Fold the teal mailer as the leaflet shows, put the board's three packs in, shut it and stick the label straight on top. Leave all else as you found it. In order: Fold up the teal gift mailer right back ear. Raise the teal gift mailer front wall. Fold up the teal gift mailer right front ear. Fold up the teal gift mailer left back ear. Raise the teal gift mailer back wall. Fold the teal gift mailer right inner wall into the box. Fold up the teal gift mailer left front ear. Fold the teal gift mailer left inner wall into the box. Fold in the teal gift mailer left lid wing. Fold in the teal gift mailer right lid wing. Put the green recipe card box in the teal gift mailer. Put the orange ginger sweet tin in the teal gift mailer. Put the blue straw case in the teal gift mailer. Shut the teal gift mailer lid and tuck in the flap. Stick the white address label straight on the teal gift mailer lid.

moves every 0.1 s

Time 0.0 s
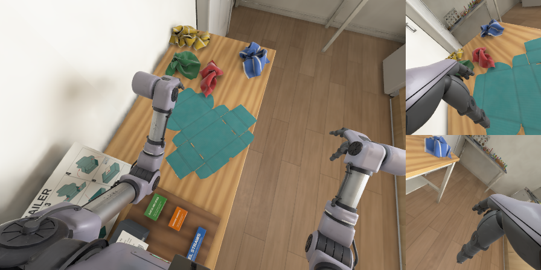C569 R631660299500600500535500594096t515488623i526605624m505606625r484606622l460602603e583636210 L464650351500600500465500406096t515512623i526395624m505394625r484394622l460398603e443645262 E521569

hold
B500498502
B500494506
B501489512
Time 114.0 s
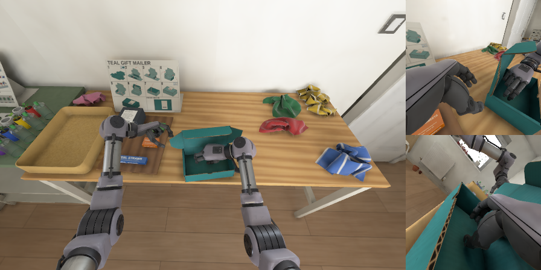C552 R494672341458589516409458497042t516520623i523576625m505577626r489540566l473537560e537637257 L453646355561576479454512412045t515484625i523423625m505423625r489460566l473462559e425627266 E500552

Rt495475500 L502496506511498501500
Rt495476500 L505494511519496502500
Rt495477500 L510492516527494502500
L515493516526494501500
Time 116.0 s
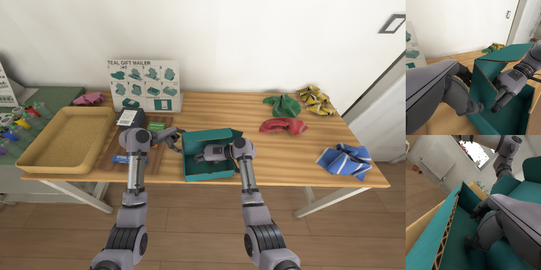C552 R494673341458589516409458497041t515521620i523576625m505577626r489540566l473537560e538637257 L473648349563576485463512408046t514484624i523423625m505423625r489460566l473462559e441638257 E500552

hold
hold
Rt499487502
Rt499488502 Lt502499500m500501500
L505501499t501495500m500505500
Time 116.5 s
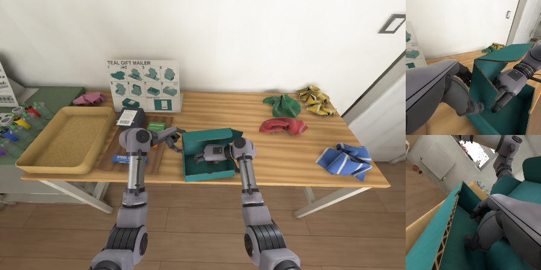C552 R494673341458589516409458497041t516521620i523576625m505577626r489540566l473537560e538637257 L473648349563576485463512408046t515484624i523423625m505423625r489460566l473462559e441638257 E500552

Rt499489503 L509501500t500491500m500508500
L513500500t500488500m500510500
Rt499489503 L515500501500499500500t501494499i500505499m500501499
Rt499489502 L514500502i500506499r500500499l500500499
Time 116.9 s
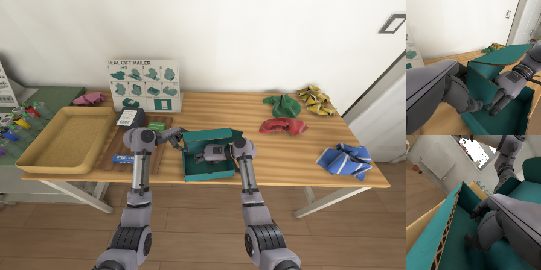C552 R495673341458589516409458497039t516522620i523576625m505577626r489540566l473537560e538637257 L477648349563576485464512407037t514479625i523423625m505430625r489460566l473462559e445637257 E500552

L512500504t502493499i499509499m500502499r500500498
Rt499488502 L510499505t502492499r500500497l500500498
Rt499488503 L509499505t502491499m500504500
L507499505t502491499i500504500m500504500r500500498l500500498
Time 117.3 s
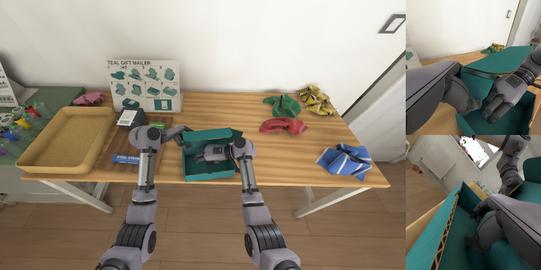C552 R495673341458589516409458497039t516523620i523576625m505577626r489540566l473537560e538637257 L481647351563576485464511407028t515475624i523430624m505432624r489459563l473462557e448636258 E500552

Rt499487503 L505499505t502491498i500504500m500504499
Rt498486503 L504499505t501491498i500505499m500505499r500500499
Rt498485503 L503499504t501490498i500506499m500505499r500500499
Rt498484503 L502500503t501490498i500506499m500504499l500500499
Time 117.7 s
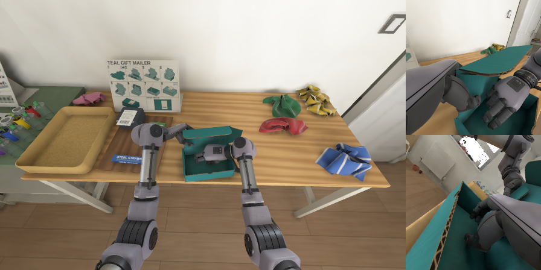C552 R495673341458589516409458497039t516523621i523576625m505577626r489540566l473537560e538637257 L483647353563576485464511407016t515468623i522435624m505438623r489459562l473462556e449634260 E500552

Rt498483503 Lt501491498i500506499m500504499r500499499
Rt498482503 Lt501491497i500506499m500504499
Rt497481503 Lt500491497i500507498m500505499r500499498l500499499
Lt500489496i499508498m500504499l500499498
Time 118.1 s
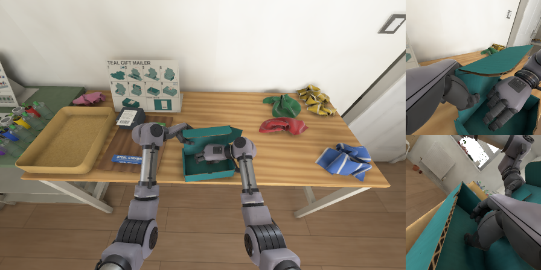C552 R495673341458589516409458497039t516523623i523576625m505577626r489540566l473537560e537637257 L483647354563576485464512407008t515464622i522438624m505443622r488458561l473462555e449633260 E500552

Rt497480502 Lt500490497i500507499r500499497
Rt497479502 L500500499t500494499i500504500m500500501r500500498
Rt496478501 L500500498t500498499i500501499m500499500r500500501l500500501
Rt496477501 L499501497t500500499i500500499
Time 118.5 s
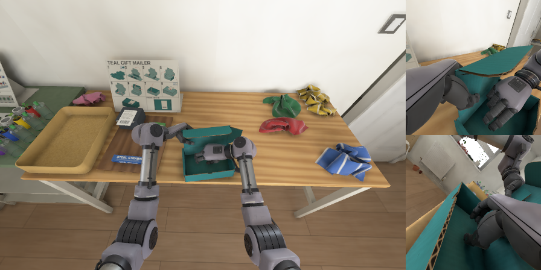C552 R495672341458589516409458497039t517523624i523576625m505577626r489540566l473537560e537637257 L483647354563576486464512407008t515464623i522437625m505444622r488458558l473461553e449634260 E500552

Rt496476500 L498501495t500501499i500499499
Rt495475500 L496500494t500501500m500499500
Rt495474500 L495500494t500501500i500499500m500499500
Rt495473500 L494501494t500502500i500499500m500498499
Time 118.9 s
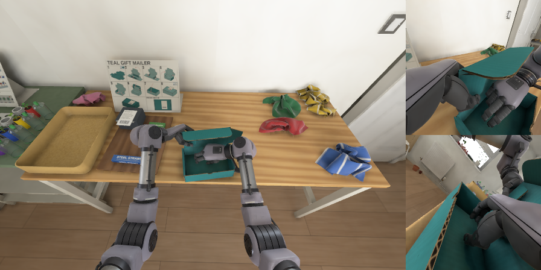C552 R494672341458589516409458497040t517522624i523576625m505577626r489540566l473537560e537637257 L482647352563576485464512407015t515467622i522433625m505440623r488458560l473461554e448635259 E500552

L493501494t500508501i501494500m500491500r500501502l500501502
Rt494472499 L490501494t500515501i501490500m500485501r500501504l500501503
Rt494472499 L484501497t500517501i501489500m500482502r500501504l500501504
Rt494471498 L478499500t500515501i501491500m500490502r500501503
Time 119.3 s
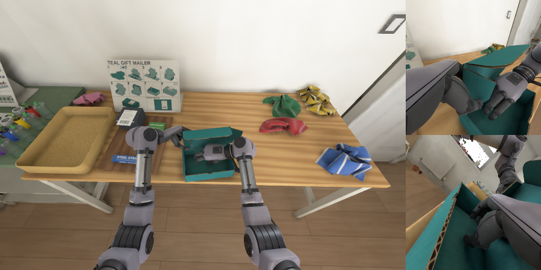C552 R494672341458589516409458497041t516521624i523576625m505577626r489540566l473537560e537637257 L477647350563576485464512407042t515481624i523422625m505425624r489459564l473462557e445637258 E500552

L470498499t500505501i500496500m500498501r500501502
L465499496t500498500i500502500l500500501
Rt494474499 L468501492i500505500r500500501
L477500492t500497500
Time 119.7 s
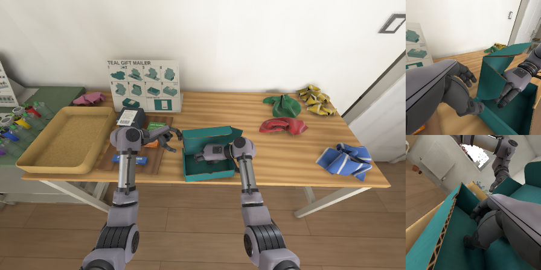C552 R494672341458589516409458497043t516519623i523576625m505577626r489540566l473537560e537637257 L464646349563576485464512407047t515484624i523421625m505423625r489460565l473462559e434637257 E500552

Rt494476499 L487500494
Rt495477499
Rt495479499
Rt496480499
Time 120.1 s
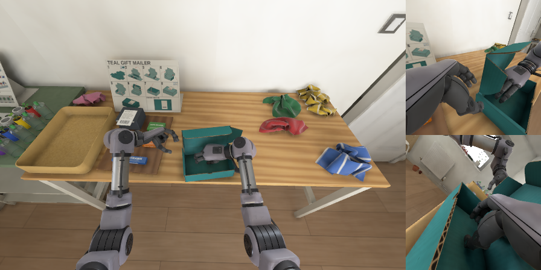C552 R494672341458589516409458497042t515520622i523576625m505577626r489540566l473537560e537637257 L460646347563576485464512407045t515483624i523423625m505423625r489460566l473462559e430638256 E500552

Rt496481500
Rt496482500
Rt497484501
Rt497485501
Rt498486501
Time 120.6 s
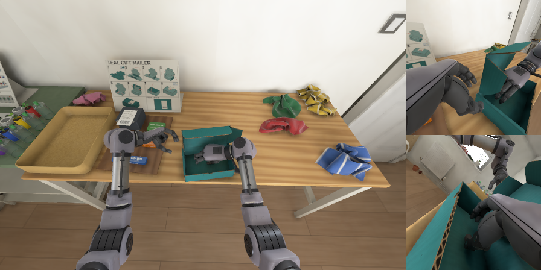C552 R494673341458589516409458497041t515521620i523576625m505577626r489540566l473537560e537637257 L460646347563576485464512407045t515483624i523423625m505423625r489460566l473462559e430638256 E500552

hold
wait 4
R500508498t499486502 L499501500 B500499500
R498508498 L497501500 B500497500
R495508498 L495500499 B500495500
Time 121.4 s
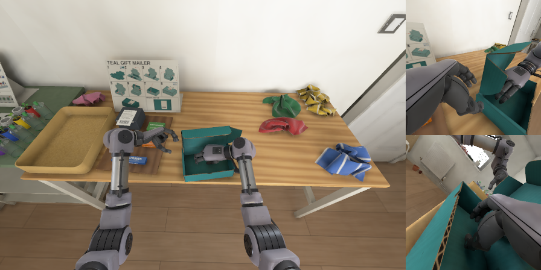C552 R494673341458589516409458497040t515521620i523576625m505577626r489540566l473537560e537637257 L460646348563576485464512407045t515483624i523423625m505423625r489460566l473462559e430638256 E500552

R492508498t499486502 L492501499 B500492500
R489508498t499487502 L489501499 B500489500
R487508498 L487501500 B500487500
R486508498 L487500500 B500486500
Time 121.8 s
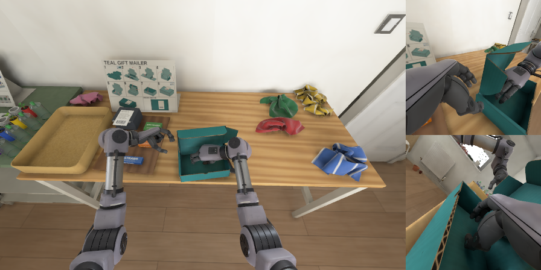C552 R490673341458589516409458497040t516522620i523576625m505577626r489540566l473537560e534636257 L456646348563576485464512408045t515483624i523423625m505423625r489460566l473462559e426637256 E500552

R486508498t500488502 L485500499 B499486500
R486508498 L486501499 B499486500
R487508498 L487501499 B500487500
R488507498t500489503 L489500500 B500488500
